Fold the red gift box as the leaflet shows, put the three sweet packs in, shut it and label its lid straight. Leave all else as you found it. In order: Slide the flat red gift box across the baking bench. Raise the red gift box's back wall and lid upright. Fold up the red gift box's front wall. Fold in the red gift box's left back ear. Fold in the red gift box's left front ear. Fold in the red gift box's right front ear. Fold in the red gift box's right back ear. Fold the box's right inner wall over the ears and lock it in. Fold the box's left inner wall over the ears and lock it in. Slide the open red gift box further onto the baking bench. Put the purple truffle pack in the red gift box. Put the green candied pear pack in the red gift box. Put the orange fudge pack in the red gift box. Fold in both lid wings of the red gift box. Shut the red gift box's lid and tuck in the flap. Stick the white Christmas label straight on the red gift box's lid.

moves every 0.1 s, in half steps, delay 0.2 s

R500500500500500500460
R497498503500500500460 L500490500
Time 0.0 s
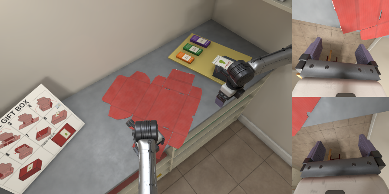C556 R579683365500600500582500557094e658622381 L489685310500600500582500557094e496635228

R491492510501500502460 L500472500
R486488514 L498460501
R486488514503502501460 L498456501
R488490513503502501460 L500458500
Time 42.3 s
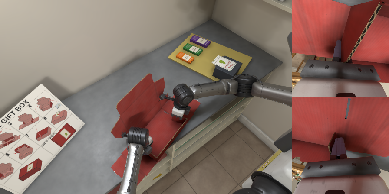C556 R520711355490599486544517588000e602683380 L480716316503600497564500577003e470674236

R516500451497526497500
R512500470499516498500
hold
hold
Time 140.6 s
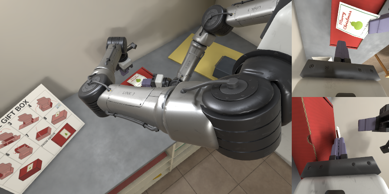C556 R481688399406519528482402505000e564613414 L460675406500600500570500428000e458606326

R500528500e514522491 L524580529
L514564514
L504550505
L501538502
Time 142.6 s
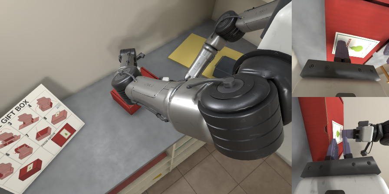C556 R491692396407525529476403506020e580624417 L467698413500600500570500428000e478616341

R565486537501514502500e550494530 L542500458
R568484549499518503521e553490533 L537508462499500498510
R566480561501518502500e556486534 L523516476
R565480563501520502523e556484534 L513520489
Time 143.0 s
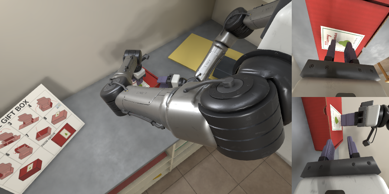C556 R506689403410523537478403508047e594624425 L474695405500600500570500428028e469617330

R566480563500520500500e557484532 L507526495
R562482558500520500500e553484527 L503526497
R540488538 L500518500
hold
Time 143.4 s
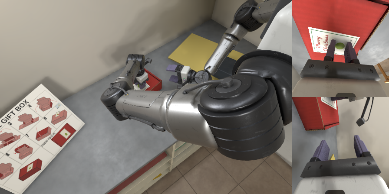C556 R519685415416523549480403511070e606620432 L476699403500600500570500428027e471619329

hold
R500500500
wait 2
L499474498500500500510
L494440496500500500520e465470486
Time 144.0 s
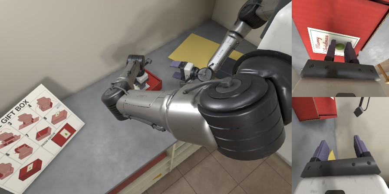C556 R521684417417522551480403511070e607620432 L476699403500600500570500428027e471619329

L475424484
L458438467499500498528
L443458451
L435468446500500500522
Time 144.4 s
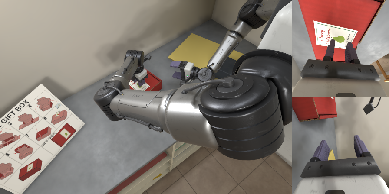C556 R521684417417522551480403511070e607619432 L473688401499600501570501428040e462613323

L429470441
L428472440498500501513
L426472440
L429474441499500498510
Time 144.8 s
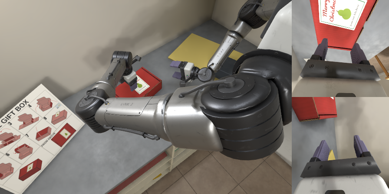C556 R521684417417523551480403511070e607619432 L461682391500600501570501428066e455610314

L429474441e470468443
L428474440500500500510
L427472442
L432474444
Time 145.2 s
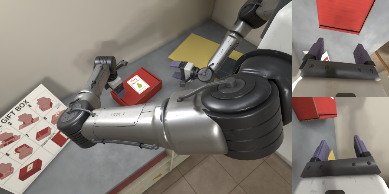C556 R521684417417523551480403511070e607619432 L446677379500600500570500428085e448605302

L457484465
L484494487
hold
hold
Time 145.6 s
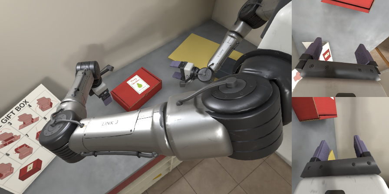C556 R521684417417522551480403511070e607619432 L433671368500600500570500428094e444599292

hold
hold
hold
hold
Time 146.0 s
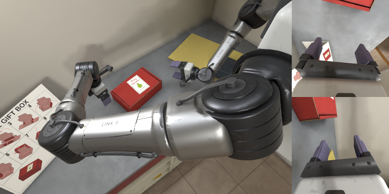C556 R521684417417523551480403511070e607619432 L433671369500600500570500428094e444599292

hold
hold
hold
hold
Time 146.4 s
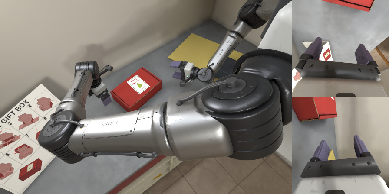C556 R521684417417523551480403511070e607619432 L433671369500600500570500428094e444600292

hold
hold
hold
hold
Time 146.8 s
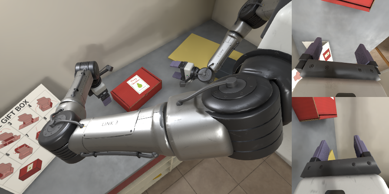C556 R521684417417523551480403511070e607619432 L433671369500600500570500428094e444600292

done
